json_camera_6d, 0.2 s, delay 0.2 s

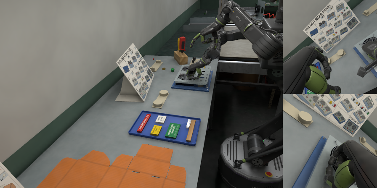R 345 -96 1478, 0 88 47, -94 -17 30, 0, tips 17 35 106, 19 54 108, 6 44 70, -10 41 62, -21 39 56. L 362 -261 1206, 8 88 47, 93 10 -35, 61, tips 14 -6 125, 19 -31 88, 4 -132 119, -9 -33 68, -19 -34 62. Base. Camera 690, -7 -88 -47
{"right": {"position": [0.345, -0.096, 1.478], "rotation": [-0.348, 0.443, -0.827, -0.938, -0.168, 0.304], "gripper": 0.000, "thumb": [0.017, 0.035, 0.106], "index": [0.019, 0.054, 0.108], "middle": [0.006, 0.044, 0.070], "ring": [-0.010, 0.041, 0.062], "little": [-0.021, 0.039, 0.056]}, "left": {"position": [0.362, -0.261, 1.206], "rotation": [0.349, -0.468, 0.812, 0.933, 0.098, -0.345], "gripper": 0.061, "thumb": [0.014, -0.006, 0.125], "index": [0.019, -0.031, 0.088], "middle": [0.004, -0.132, 0.119], "ring": [-0.009, -0.033, 0.068], "little": [-0.019, -0.034, 0.062]}, "base": [0.000, 0.000, 0.000]}

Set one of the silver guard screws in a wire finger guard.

{"right": {"position": [0.346, -0.096, 1.478], "rotation": [-0.348, 0.442, -0.827, -0.938, -0.168, 0.304], "gripper": 0.002, "thumb": [0.017, 0.031, 0.106], "index": [0.019, 0.057, 0.108], "middle": [0.006, 0.044, 0.070], "ring": [-0.010, 0.041, 0.062], "little": [-0.021, 0.039, 0.056]}, "left": {"position": [0.362, -0.261, 1.206], "rotation": [0.349, -0.468, 0.812, 0.933, 0.098, -0.345], "gripper": 0.061, "thumb": [0.014, -0.005, 0.125], "index": [0.019, -0.031, 0.088], "middle": [0.004, -0.132, 0.119], "ring": [-0.010, -0.033, 0.067], "little": [-0.018, -0.034, 0.062]}, "base": [0.000, 0.000, 0.000]}
